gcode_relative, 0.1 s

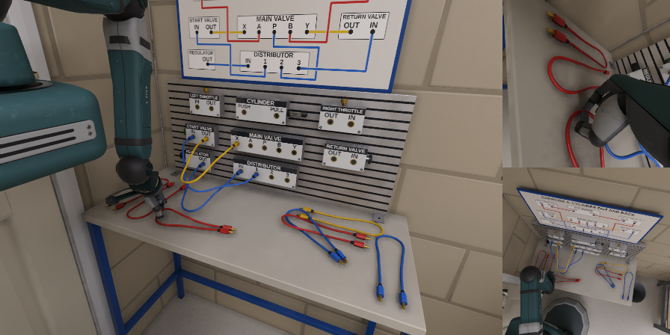R 437 165 3, 18 -19 -97, 74 68 0, 0, tips 18 36 106, 19 52 108, 7 45 63. Camera -61 -391 466, 82 42 -39, 47 -88 2

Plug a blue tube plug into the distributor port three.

G4 P0
